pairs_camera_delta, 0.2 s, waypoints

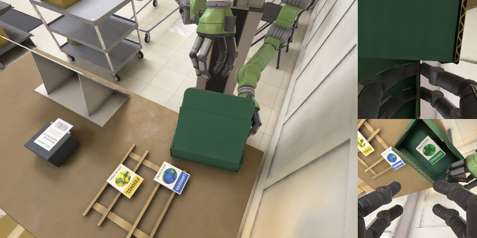R 90 -130 513, -2 86 51, 86 -25 44, 42, tips 18 -29 147, 18 29 147, -18 29 147, -18 -29 147. L 218 55 636, -20 90 -39, 98 18 -7, 0, tips 18 8 143, 18 -5 143, -18 -6 143, -18 7 143. Base. Camera 1460, 0 -54 -84

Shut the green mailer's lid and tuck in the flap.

R: position x=+6 y=+18 z=-6 rotation rx=+5.1 ry=-13.4 rz=-9.8 grip=+3 thumb thumb_x=+0 thumb_y=-2 thumb_z=+0 index index_x=+0 index_y=+1 index_z=+0 middle middle_x=+0 middle_y=+2 middle_z=+0 ring ring_x=+0 ring_y=-2 ring_z=+0 | L: position x=+0 y=+1 z=+0 rotation rx=+0.0 ry=-0.1 rz=+0.1 thumb thumb_x=+0 thumb_y=-15 thumb_z=-8 index index_x=+0 index_y=+20 index_z=-12 middle middle_x=+0 middle_y=+22 middle_z=-14 ring ring_x=+0 ring_y=-23 ring_z=-14 | base forward=+0 left=+0 turn_left=+0.0
